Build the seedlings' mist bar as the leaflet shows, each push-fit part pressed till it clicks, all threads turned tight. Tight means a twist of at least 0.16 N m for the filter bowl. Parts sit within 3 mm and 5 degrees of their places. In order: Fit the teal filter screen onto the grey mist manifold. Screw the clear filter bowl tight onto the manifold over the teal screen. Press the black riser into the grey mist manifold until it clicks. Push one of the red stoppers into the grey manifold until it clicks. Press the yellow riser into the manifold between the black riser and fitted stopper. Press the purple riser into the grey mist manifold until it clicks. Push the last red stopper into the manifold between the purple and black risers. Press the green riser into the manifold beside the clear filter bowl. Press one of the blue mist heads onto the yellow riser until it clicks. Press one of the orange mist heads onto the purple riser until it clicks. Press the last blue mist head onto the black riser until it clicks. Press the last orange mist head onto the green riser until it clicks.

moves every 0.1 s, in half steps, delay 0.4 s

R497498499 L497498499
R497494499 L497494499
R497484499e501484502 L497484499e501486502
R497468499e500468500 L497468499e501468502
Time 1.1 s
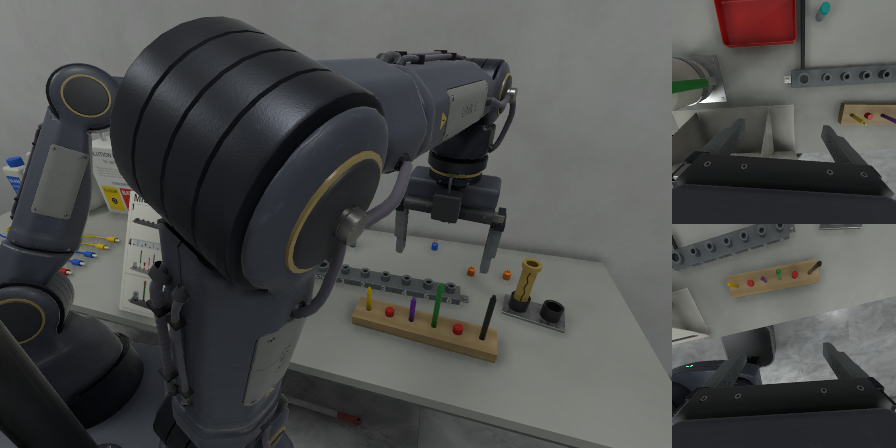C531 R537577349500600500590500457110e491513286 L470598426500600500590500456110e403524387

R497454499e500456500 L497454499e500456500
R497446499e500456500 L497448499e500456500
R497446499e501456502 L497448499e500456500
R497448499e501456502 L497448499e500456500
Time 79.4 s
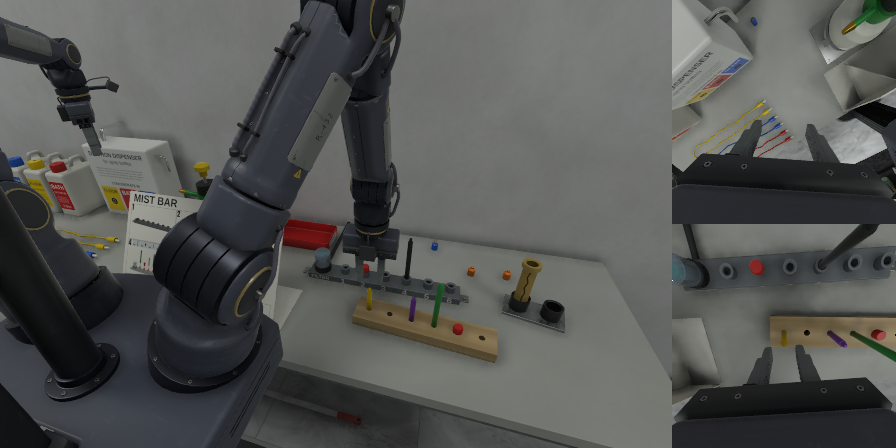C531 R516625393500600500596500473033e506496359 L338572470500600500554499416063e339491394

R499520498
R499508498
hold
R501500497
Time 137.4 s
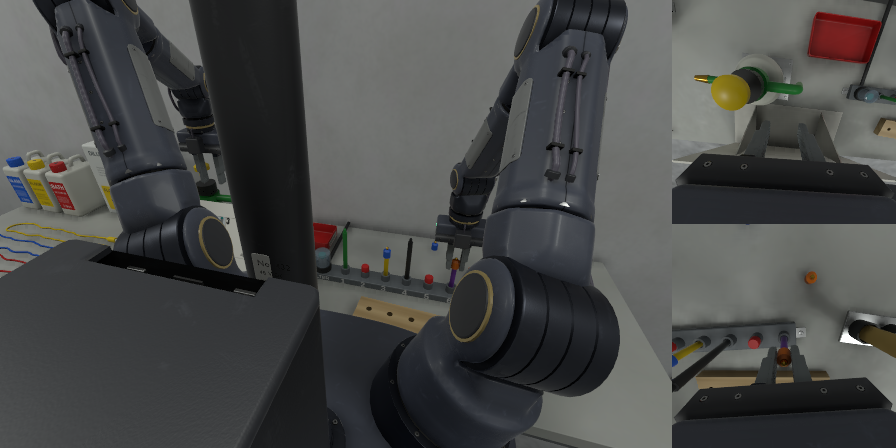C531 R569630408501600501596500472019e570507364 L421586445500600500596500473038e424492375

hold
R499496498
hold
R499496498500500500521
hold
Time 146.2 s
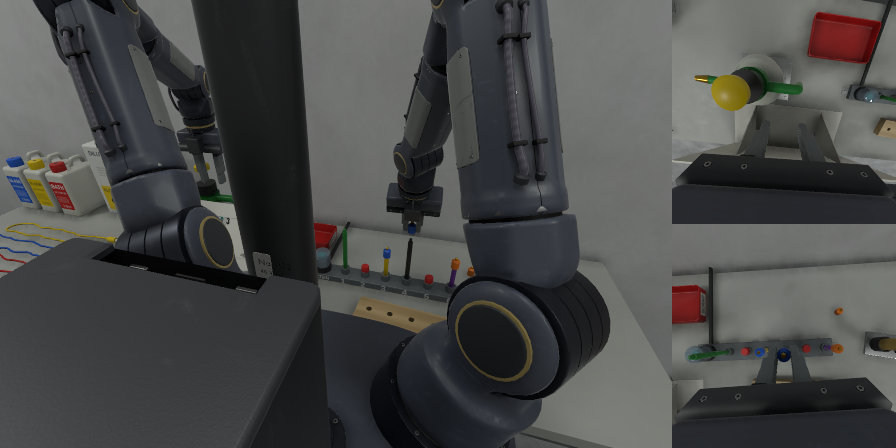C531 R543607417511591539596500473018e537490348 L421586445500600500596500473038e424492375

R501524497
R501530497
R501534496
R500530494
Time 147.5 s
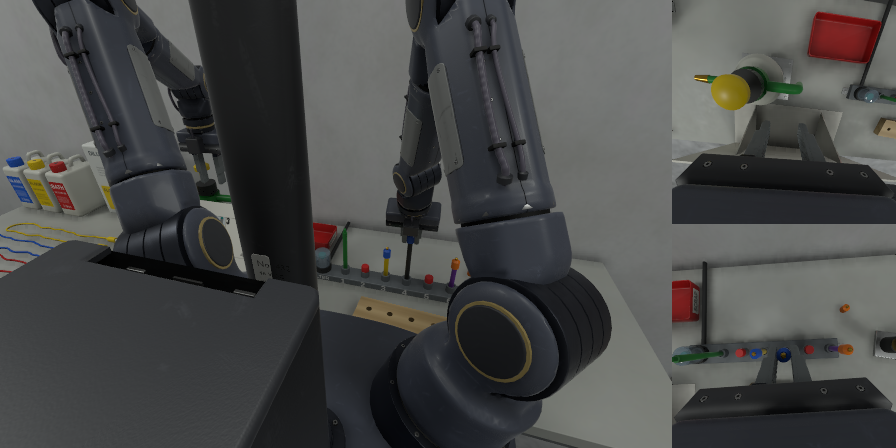C531 R543615417511591540596500473018e533495354 L421586445500600500596500473038e424492375

R499498498500500500521
R501498497
hold
hold
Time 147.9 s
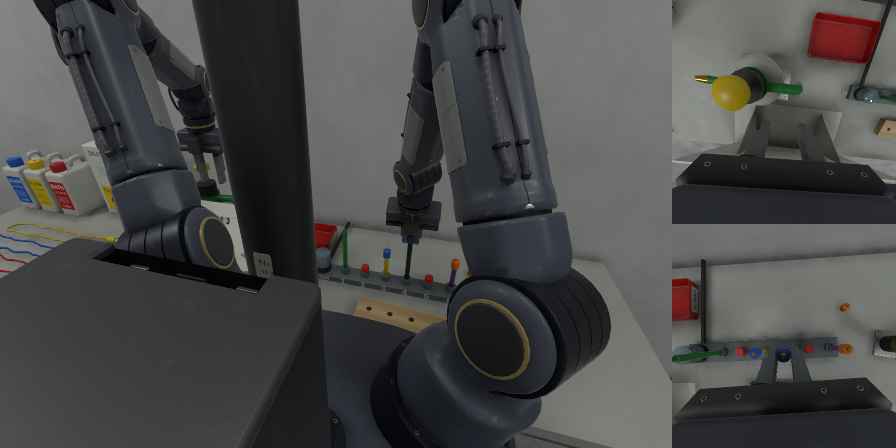C531 R543615417511592539596500473018e534494354 L421586445500600500596500473038e424492375

hold
R501500497
hold
hold
hold
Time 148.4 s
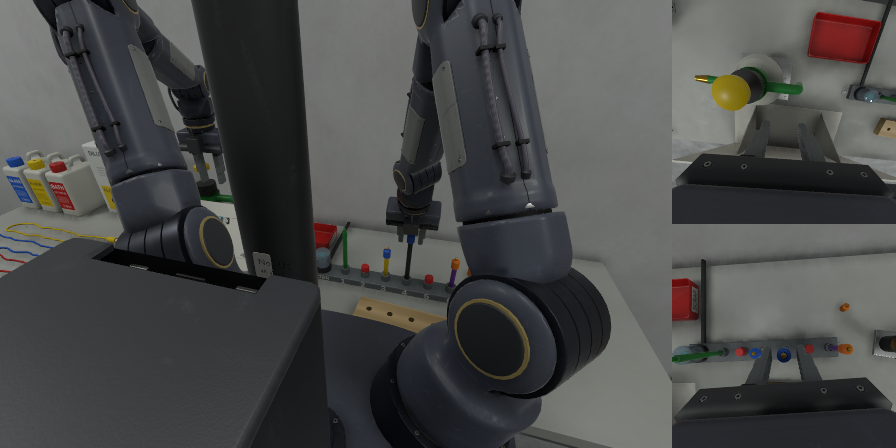C531 R543615417511592539596500473035e534494354 L421586445500600500596500473038e424492375

hold
R501470497
R504442499
R520430502496500501500e560470456
R540442506490500503500
R568470516487502504500
R584504520483500505500
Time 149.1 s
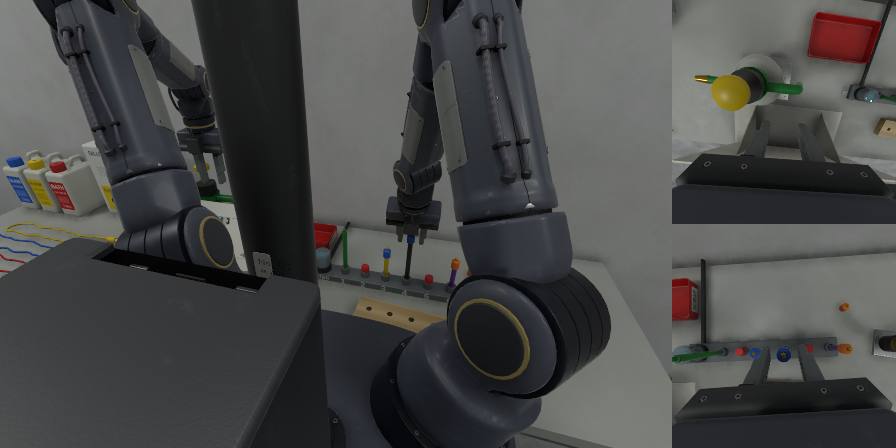C531 R543615417511592538596500473039e535493352 L421586445500600500596500473038e424492375

R588534521481500506500
R579550519481500506500
R576560516483500505500
R574564516483500505500
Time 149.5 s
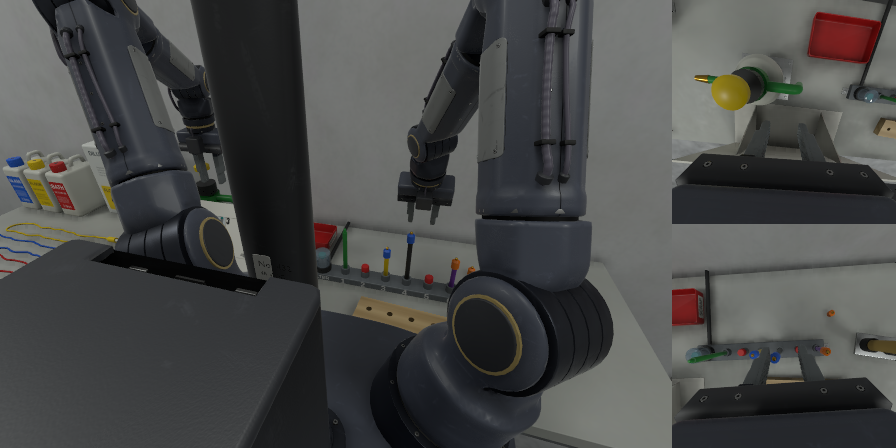C531 R551602419509594533596500473039e549489346 L421586445500600500596500473038e424492375

R570562516482500503500
R572564515482500503500
R569566514483500505500
R565568513485500505500
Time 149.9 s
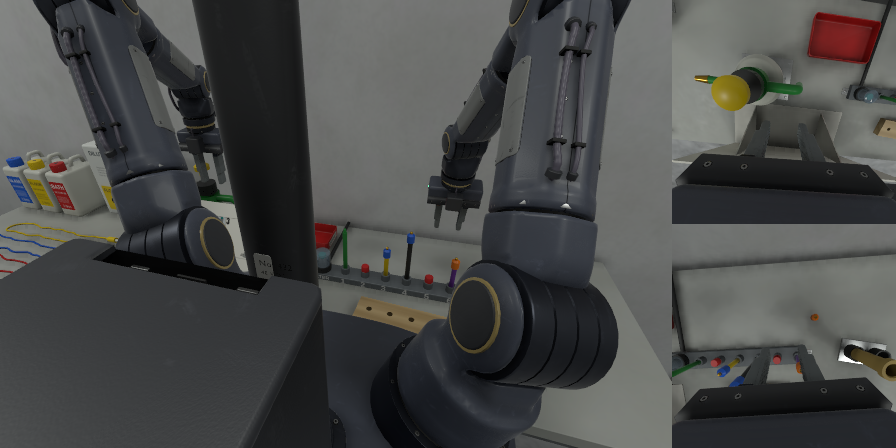C531 R568611424505598520596500473039e563499356 L421586445500600500596500473038e424492375

R547566510489500504500
R529562506
R513546500498500501500
R504530499
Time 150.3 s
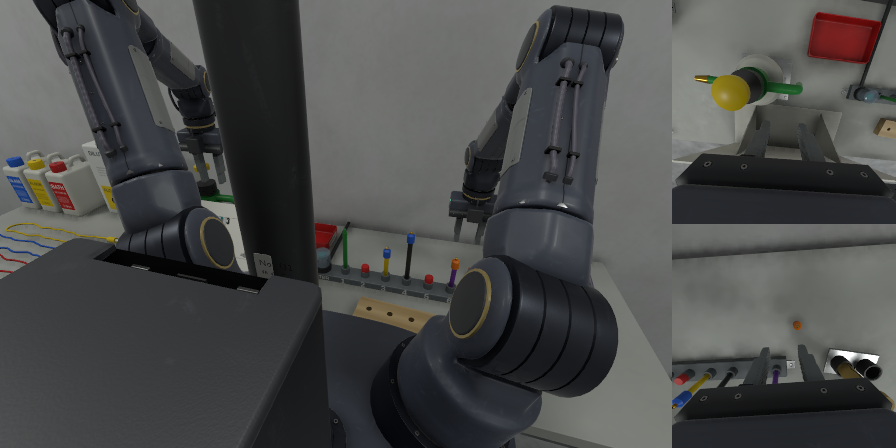C531 R581623427502600508596500473039e573513367 L421586445500600500596500473038e424492375

R500514500
R500508500
hold
hold
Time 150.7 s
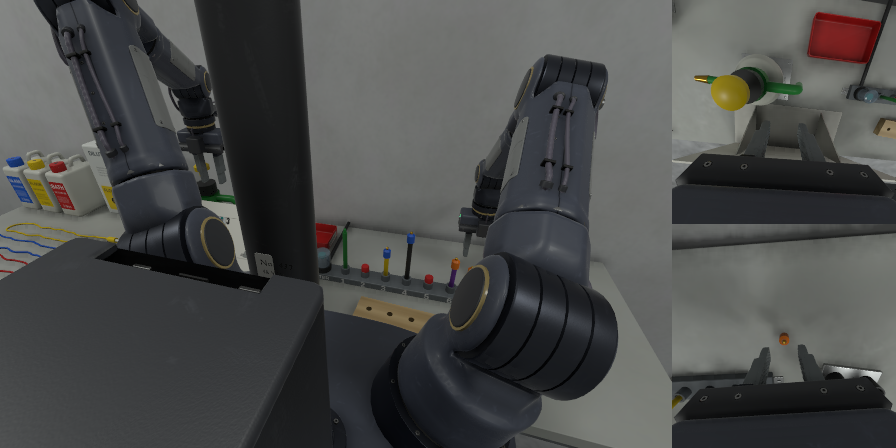C531 R590638429500600500596500473039e578525373 L421586445500600500596500473038e424492375

hold
hold
hold
hold
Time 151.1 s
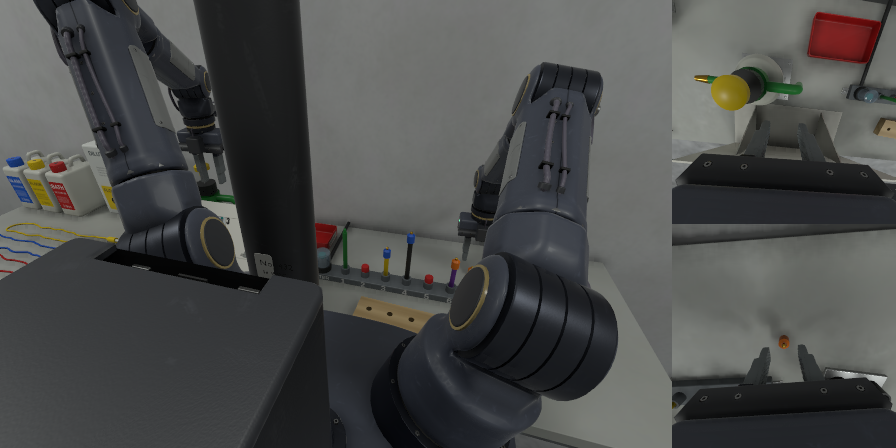C531 R590641429500600500596500473039e578527374 L421586445500600500596500473038e424492375

R499498498
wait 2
R499514498
R499532498
R499546496
R501548496
R501536497499500498500
R501522497
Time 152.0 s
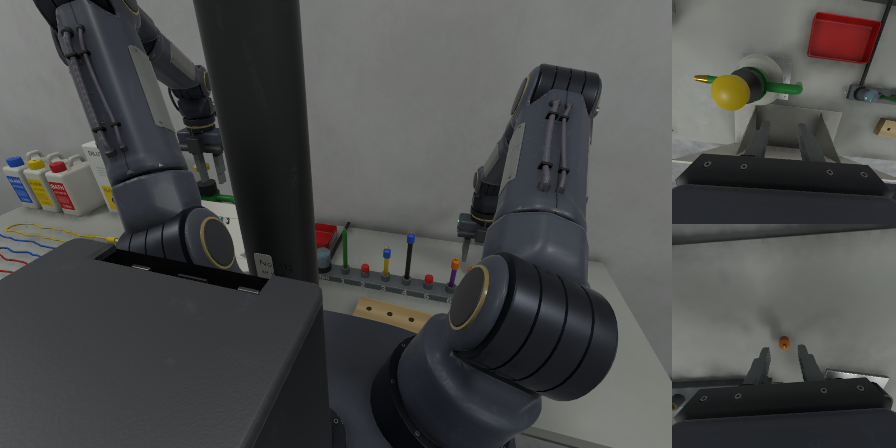C531 R590642429500600501596500473039e578528374 L421586445500600500596500473038e424492375

R500508500500500500500
R499502498
R499500498
R499500498500500500461
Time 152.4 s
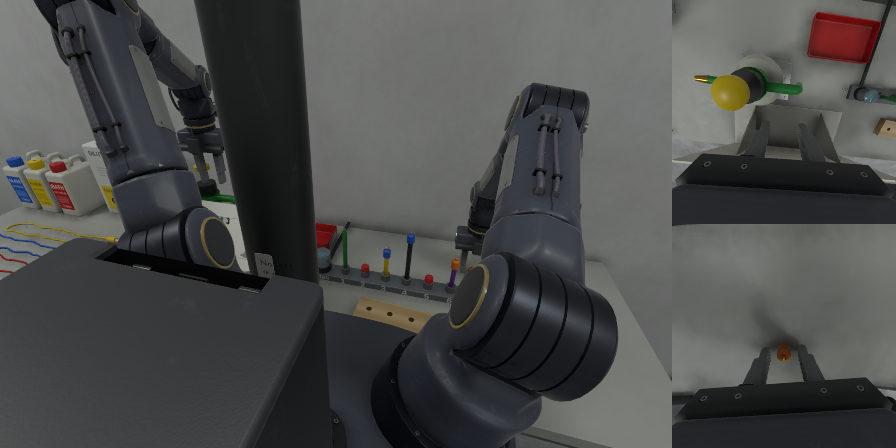C531 R590651429500600500596500473039e579534377 L421586445500600500596500473038e424492375

hold
hold
hold
hold
hold
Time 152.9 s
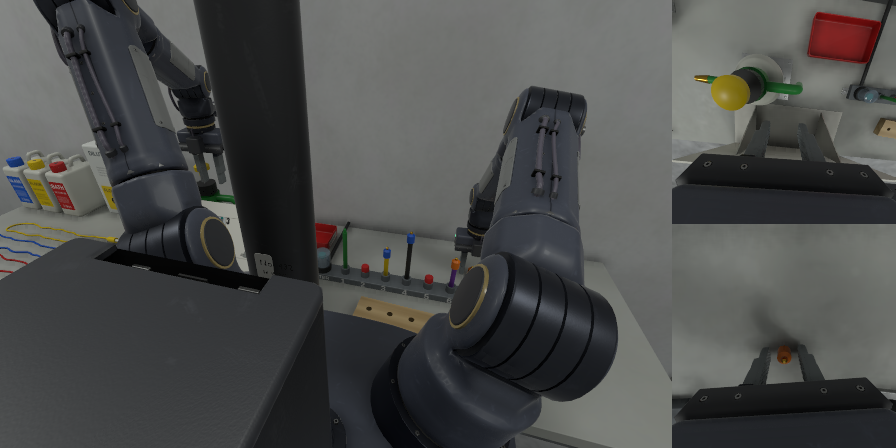C531 R590652429500600500596500473039e579535378 L421586445500600500596500473038e424492375

hold
hold
R499480498
R499460498
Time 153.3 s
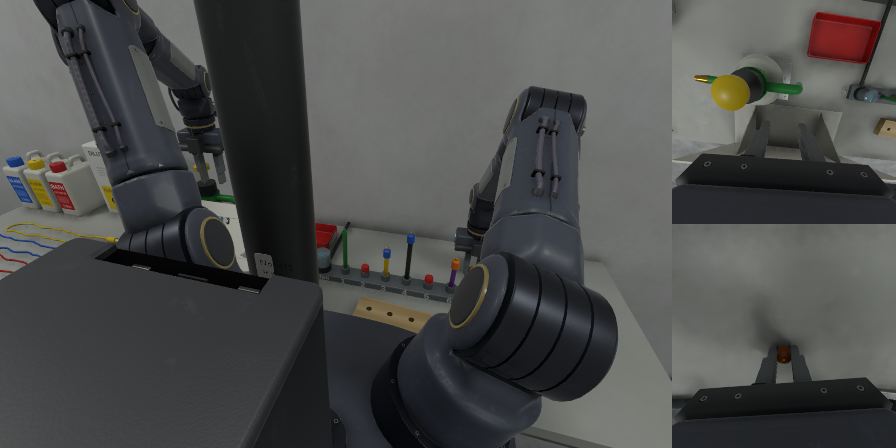C531 R590652429500600500596500473018e578535378 L421586445500600500596500473038e424492375

R495432497
R486418496
R458418499
R430436499
R413448498
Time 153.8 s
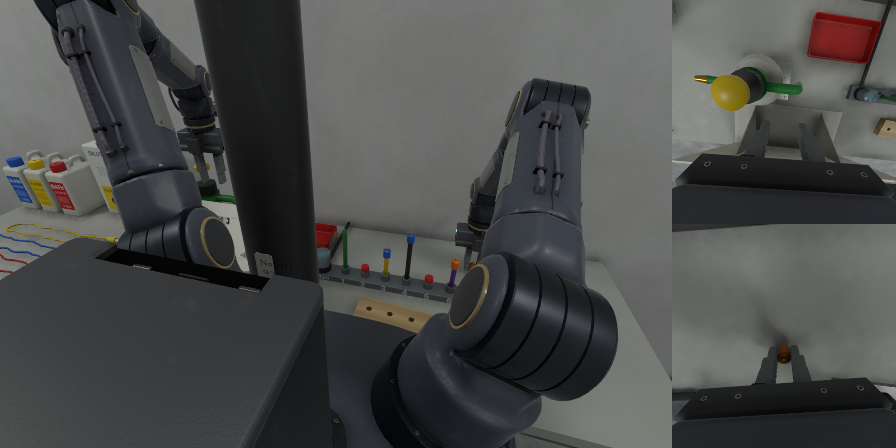C531 R590647429500600500596500473018e578532377 L421586445500600500596500473038e424492375

R409454497
R405456498501500502500
R405458498
R405458496
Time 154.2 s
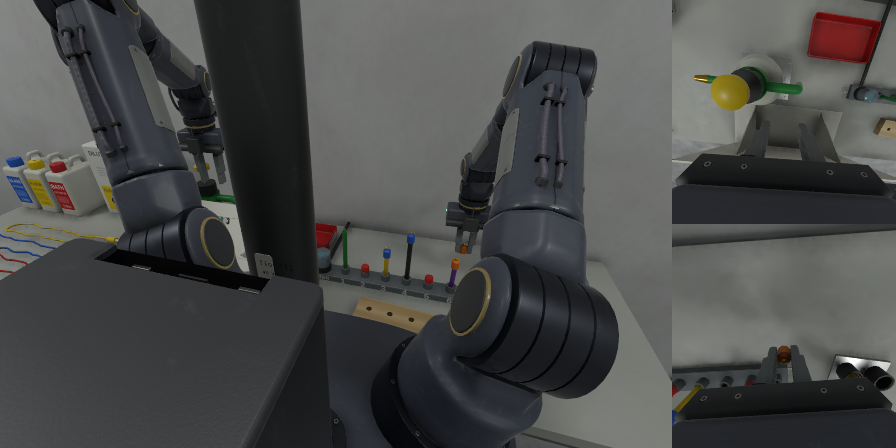C531 R581633429500600500596500473018e573520373 L421586445500600500596500473038e424492375

R403456497
R405456498
R403456499
R405458498
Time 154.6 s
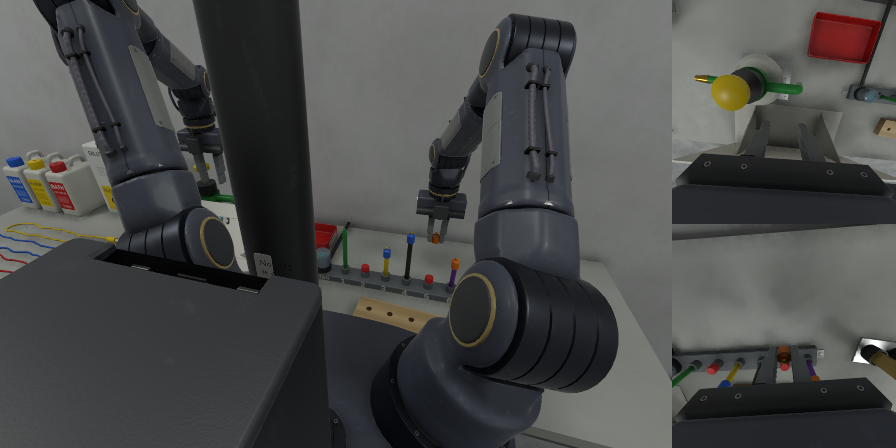C531 R559623429500600500596500473018e562512371 L421586445500600500596500473038e424492375

R407458498
R406458496
R405458496
R405458498
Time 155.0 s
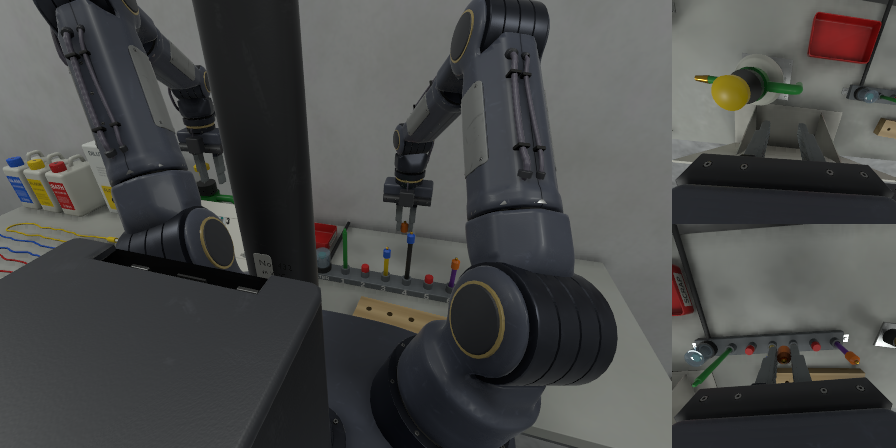C531 R539614429500600500596500472018e551507368 L421586445500600500596500473038e424492375

R410464499
R424488497
R444514496
R472526496
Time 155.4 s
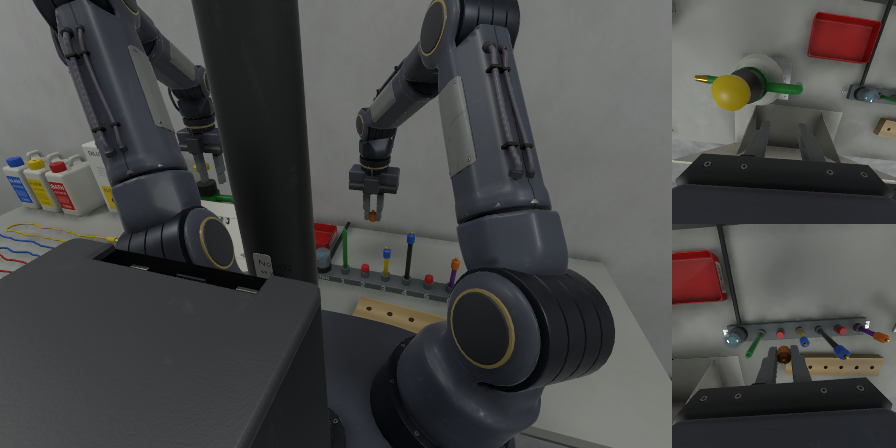C531 R519605429500600500596500473018e541504366 L421586445500600500596500473038e424492375

R489524497
R499516498
R501508497
R501504497
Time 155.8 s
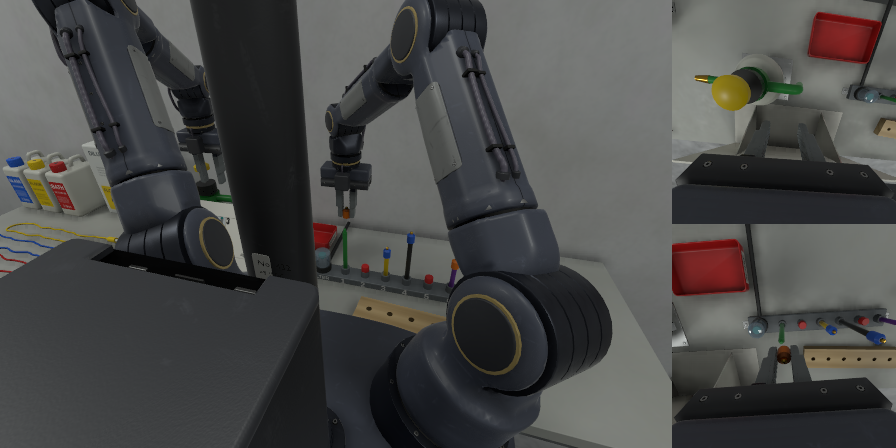C531 R505604429500600500596500473018e532506366 L421586445500600500596500473038e424492375

hold
hold
hold
hold
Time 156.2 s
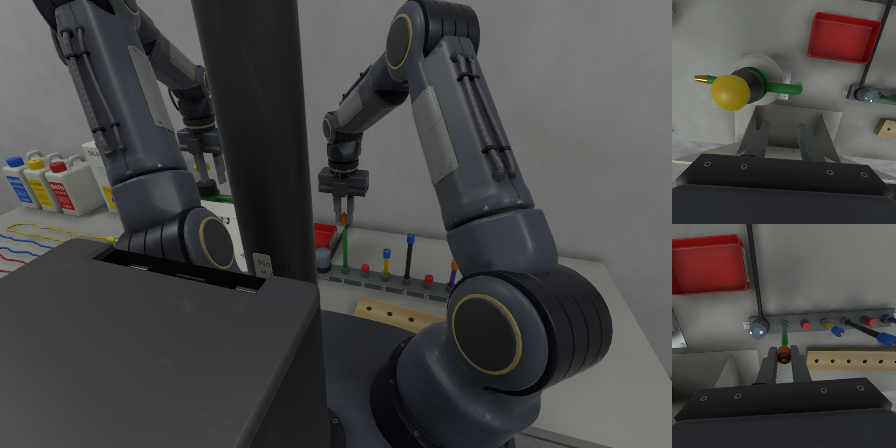C531 R503608429500600500596500473018e530507368 L421586445500600500596500473038e424492375

hold
R503498497
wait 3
R504508499
R504518499
R503524497
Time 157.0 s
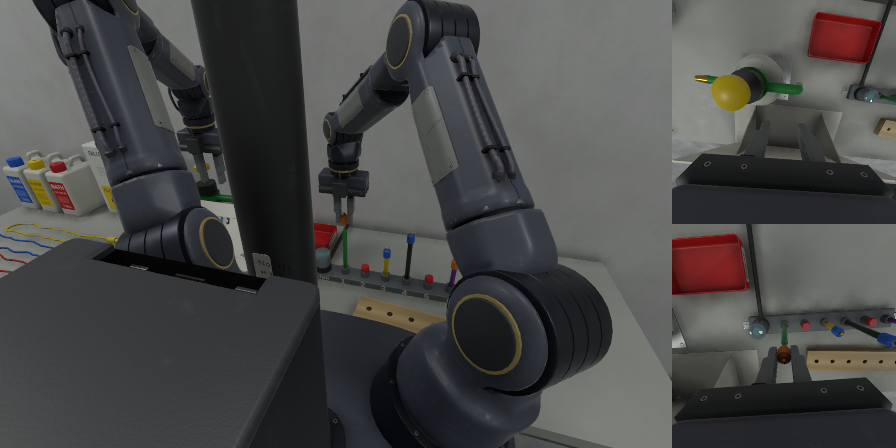C531 R503608429500600500596500473018e530507368 L421586445500600500596500473038e424492375

R501522497
R501524497
R501526497
R501530497
R503536497
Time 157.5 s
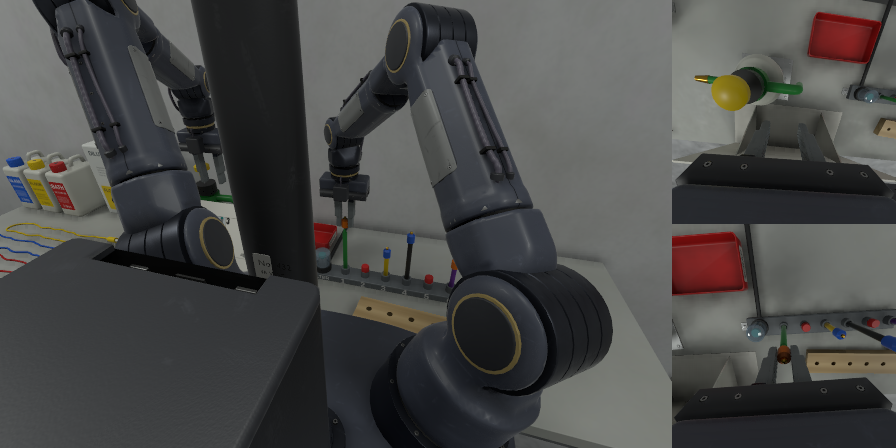C531 R504611429500600500596500473018e530509369 L421586445500600500596500473038e424492375

R503532497
R503528495499500498500
hold
hold
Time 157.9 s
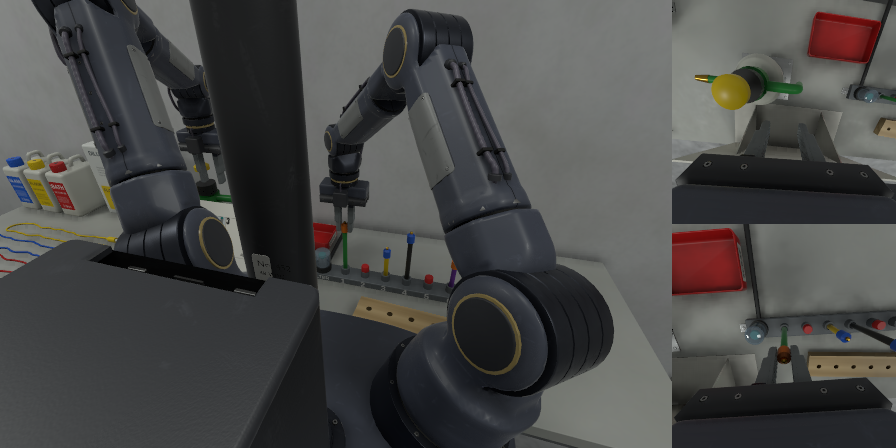C531 R504615429500600500596500473018e530511370 L421586445500600500596500473038e424492375

R503508497
R501498497
R501496497
hold
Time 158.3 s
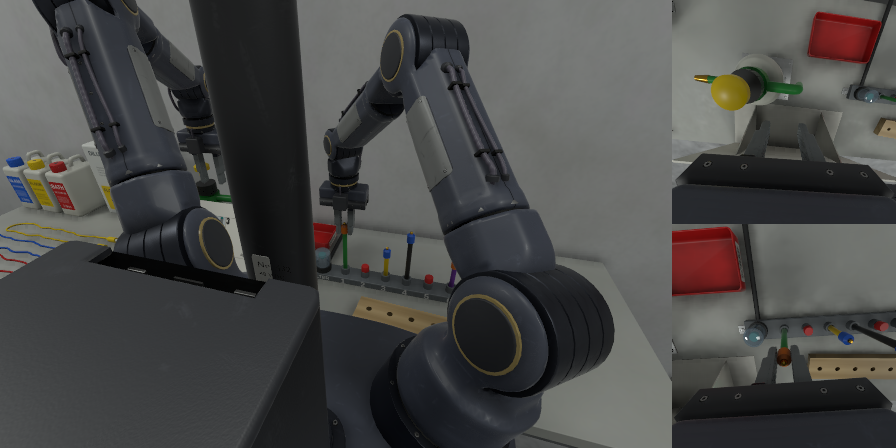C531 R504616429500600501596500472019e529512371 L421586445500600500596500473038e424492375

R501494497
hold
R501496497500500500521
hold
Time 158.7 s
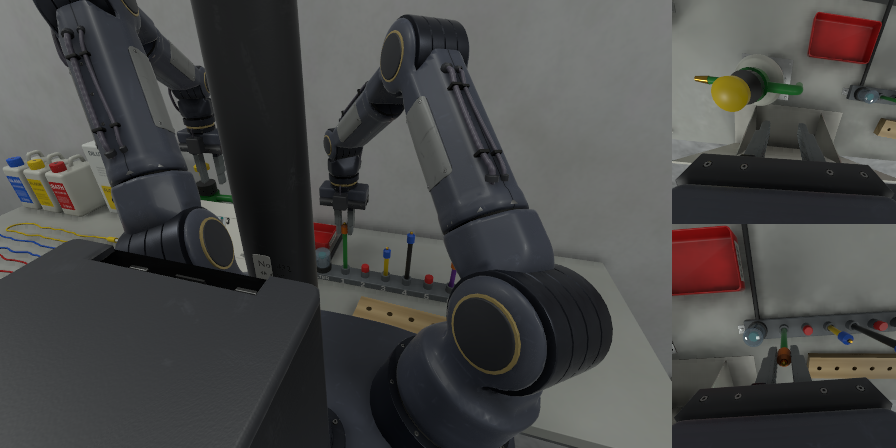C531 R504616429500600500596500472018e529511371 L421586446500600500596500473038e424493375

R501498497
hold
hold
hold
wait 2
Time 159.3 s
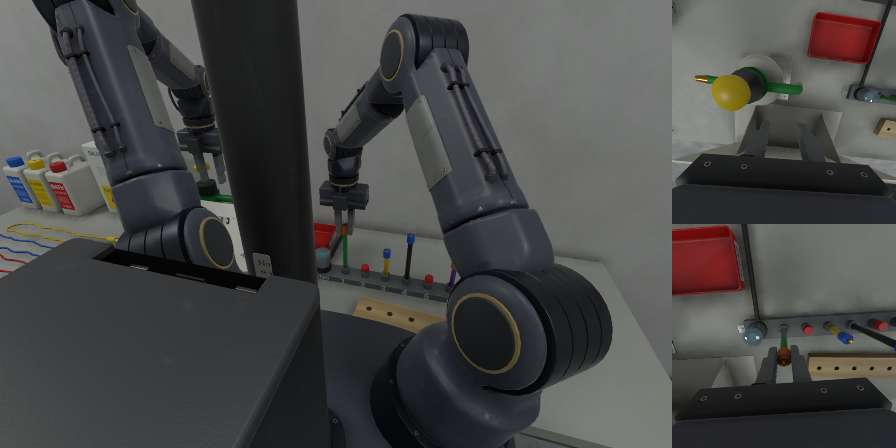C531 R504616429500600500596500472018e529511370 L421586445500600500596500473038e424492375

hold
R501470497501500502500
R501440497501500502540
R503424491503500501540
R507426477500500500540
R516430457500500500540
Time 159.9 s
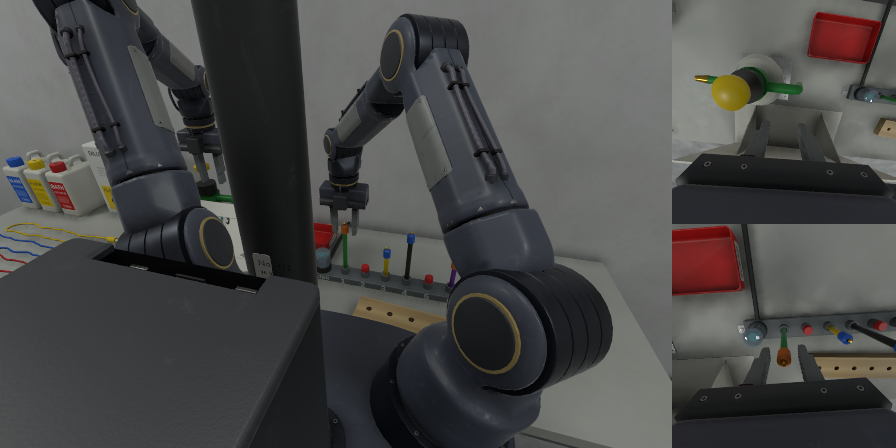C531 R504616429501600500596500472039e529511371 L421586445500600500596500473038e424492375

R519436442500500500540
R523442432500500500538
R524446430
R522454436
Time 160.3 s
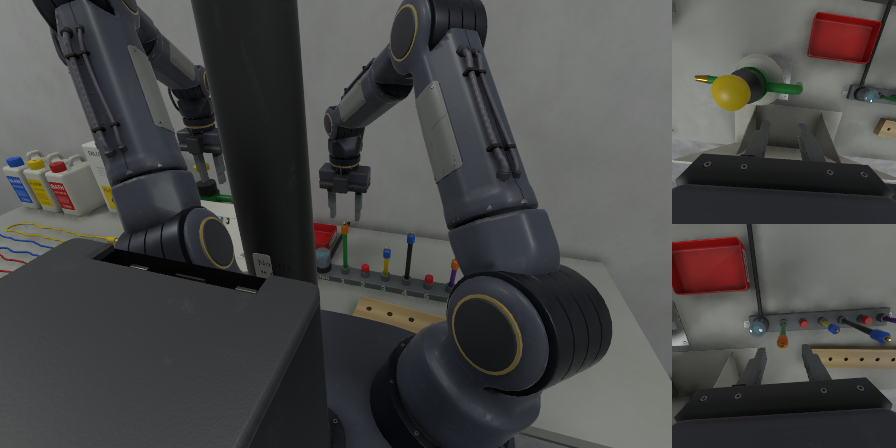C531 R504603427500600501596501472057e532504365 L421586445500600500596500473038e424492375

R519464448
R513472460
R509480474
R506490486
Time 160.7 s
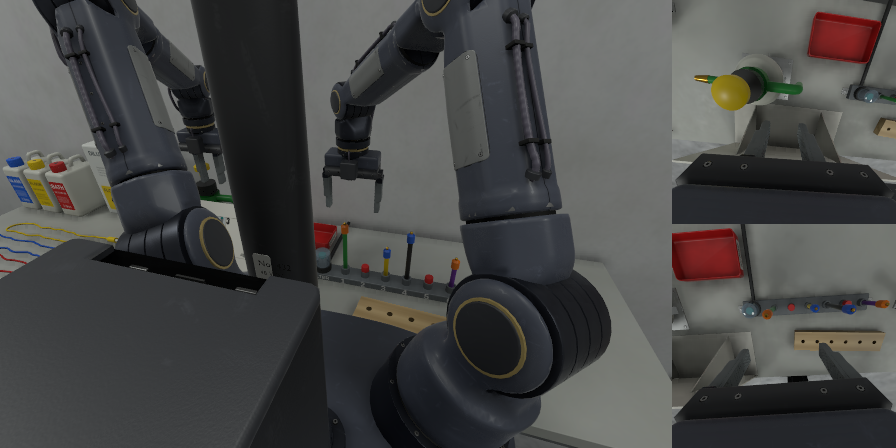C531 R509590414499600501596501473106e538493352 L421586445500600500596500473038e424492375

R504496492
hold
hold
hold
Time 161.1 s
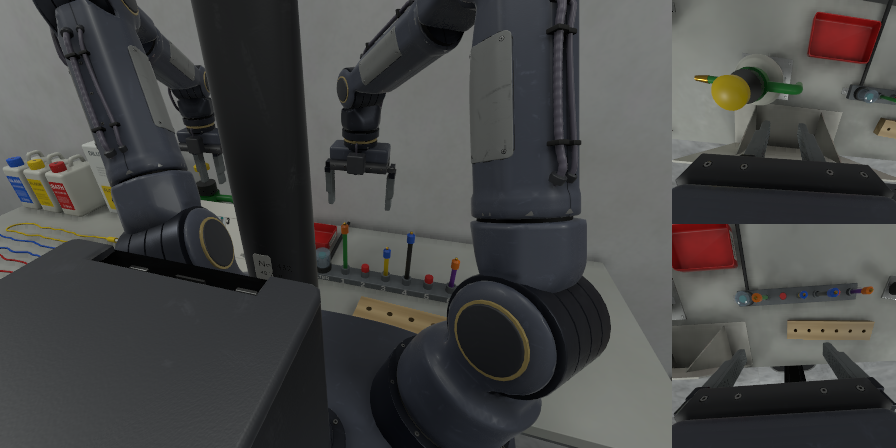C531 R511584406499600501596501473110e542488343 L421586445500600500596500473038e424492375

hold
hold
hold
hold
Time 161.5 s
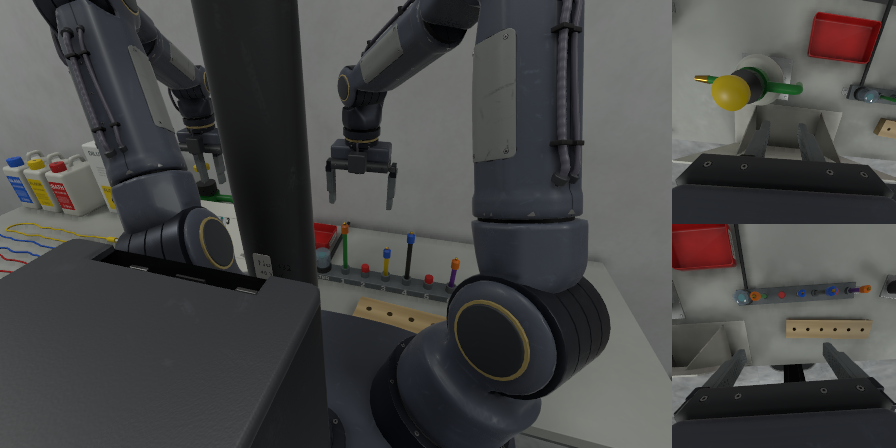C531 R512583405500600501596500472110e542488343 L421586445500600500596500473038e424492375

hold
hold
hold
hold
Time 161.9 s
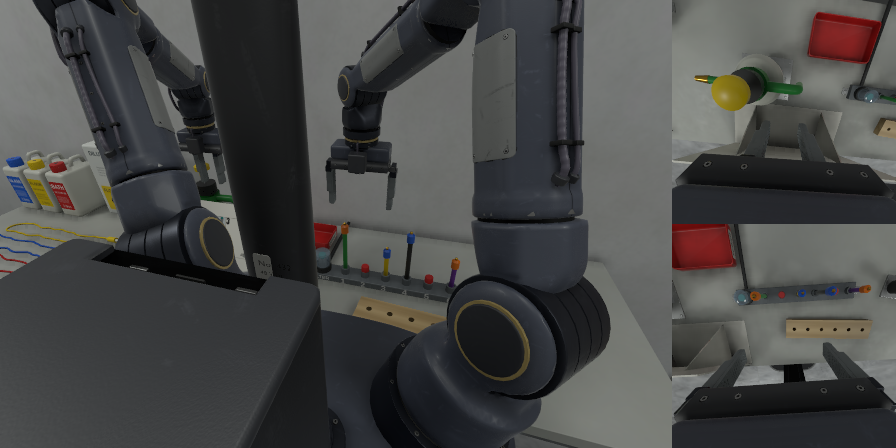C531 R512583405500600501596500473110e542488343 L421586445500600500596500473038e424492375

done
